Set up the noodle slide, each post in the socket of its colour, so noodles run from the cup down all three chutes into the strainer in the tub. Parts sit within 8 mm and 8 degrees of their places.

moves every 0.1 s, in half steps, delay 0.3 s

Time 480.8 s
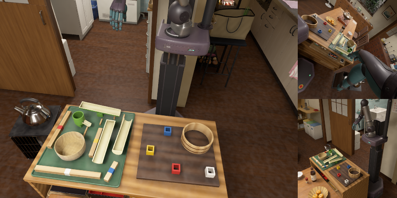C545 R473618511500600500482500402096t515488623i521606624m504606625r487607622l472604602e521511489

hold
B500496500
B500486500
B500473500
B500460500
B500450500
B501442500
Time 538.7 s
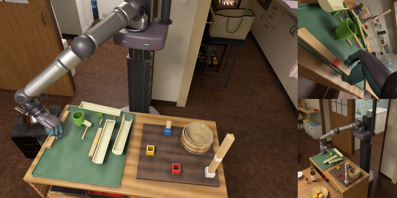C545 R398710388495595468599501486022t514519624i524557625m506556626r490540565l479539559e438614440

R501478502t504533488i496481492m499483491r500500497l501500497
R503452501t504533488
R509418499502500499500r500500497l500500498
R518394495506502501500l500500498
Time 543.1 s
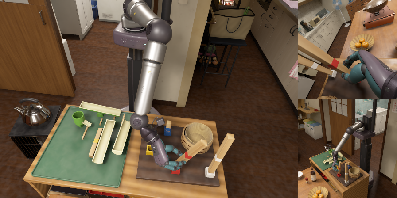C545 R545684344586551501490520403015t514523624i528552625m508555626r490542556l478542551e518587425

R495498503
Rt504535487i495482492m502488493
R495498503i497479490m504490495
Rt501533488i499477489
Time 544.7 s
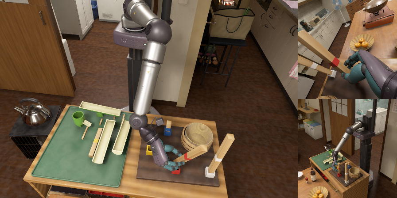C545 R545684344586551501490520403016t515524624i524554626m504555626r490542556l478542551e518587425

R491504494491508487500
R494508499
R497510502
R499510503
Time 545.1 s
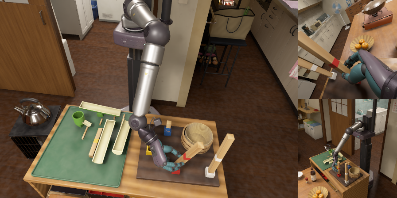C545 R544685343589545496487517402016t514524624i524554626m505555626r490542556l478542551e516589424

R498510501
R500510500m500484490
R502506499
R503504498499500498500
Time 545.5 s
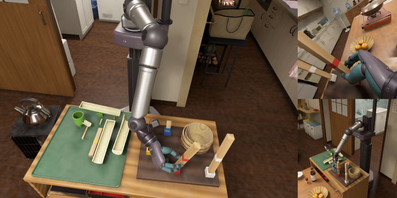C545 R544686342590542494486516402016t514524624i524554626m505555626r490542556l478542551e514592423

R502504496496500498500
R502504499494500494500
R496504505488500489500
R492504510483500485500t500534488m499486493
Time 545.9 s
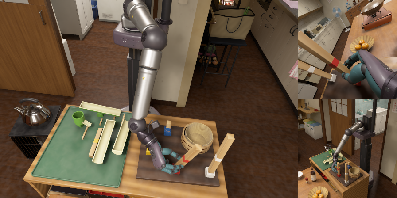C545 R544687342591542494486515402016t515524624i524554626m506555625r490542556l478542551e514594423

R488506515480500484500
R488508515480500484500
R488510515481500486500
R488512515482500487500t499534487i496481491e487542501
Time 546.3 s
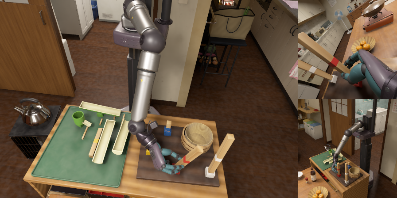C545 R544688341593537492487511401016t516523624i524554626m504554625r490542556l478542551e512597423

R489514516486500490500
R491516515490502492500
R502498499504500502500t498534488m504486493
hold
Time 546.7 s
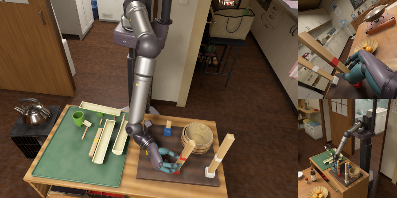C545 R543688343595527488487501401015t516523624i523554626m501553625r490542556l478542551e508602422

hold
Rt497534488i497480491m504485492
hold
hold
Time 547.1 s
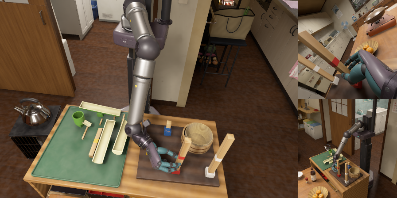C545 R542687343596526488487500401015t515523624i522554626m501554625r490542556l478542551e508603422

R499496503i496483492m497487493
R499494503
R499490503t503535488
R499490503502500503500t505534488i499482491m499485492
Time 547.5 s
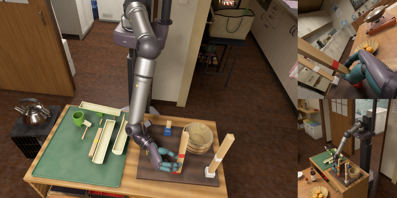C545 R543687343596526488487501401015t511523624i524552625m510554626r490542556l478542551e509603422

R500490500510498508500
R503490498519498514500
R507492496526498519500t512533489i496489495m495483491
R507496496526498519500t515533489i495492496m495482490
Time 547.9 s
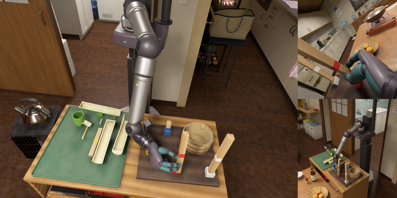C545 R543686343596527488487501401015t508524624i520552625m507555626r490542556l478542551e509601422

R503502498519498514500t517533489m495481489
R499508498t516534489i495488494
R498508501i495483492
R498510501
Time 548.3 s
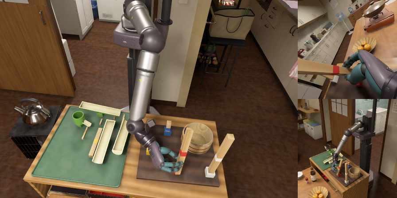C545 R544686342593536493488512402014t504524623i525550625m505557627r490542556l478542551e512595423

R500508500
R503506498
R503506498499500498500
R503506498496500498500
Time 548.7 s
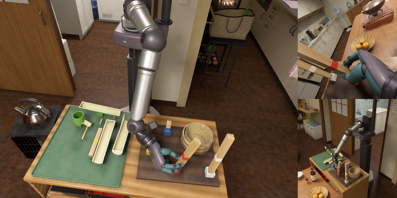C545 R544687342592540495488516402015t512523624i528551625m509555626r490542556l478542551e513595423

R499508503490500492500t508535487i491483491m496484491
R495508508485500488500
R490510514482500483500
R487510518482500483500t507536487i497481491m502486493
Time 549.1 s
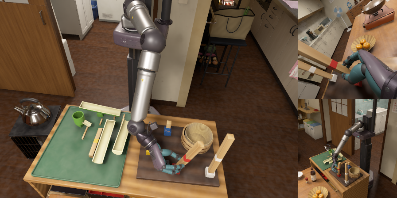C545 R544688341592539495488515402015t514522624i529552625m509554625r490542556l478542551e513596423

R487512520483500485500
R490512518484500486500
R491510515484500486500t503535487m497485492
R490512514488502489500
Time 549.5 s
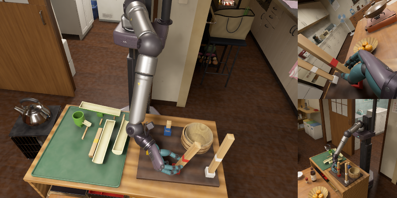C545 R544688341595531492489507401016t516523624i521553625m503554625r490542556l478542551e509601422

R491514515490502492500
R493518514494500494500
R498498501500500500500t501535487
R502496499
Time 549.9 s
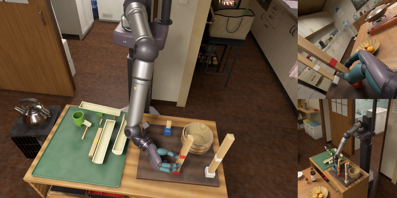C545 R542689343597523489489499401016t518523624i523553626m508554625r490542556l478542551e506606422

hold
hold
Rt500535487i497481491
hold
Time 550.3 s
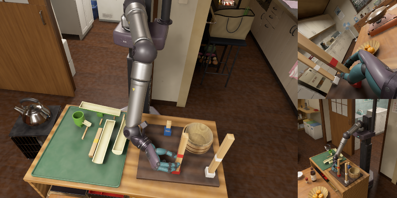C545 R541689344597521489489497401016t518523624i523553626m508554625r490542556l478542551e505607422

hold
R499498503
R499494503
R499488503t500535488
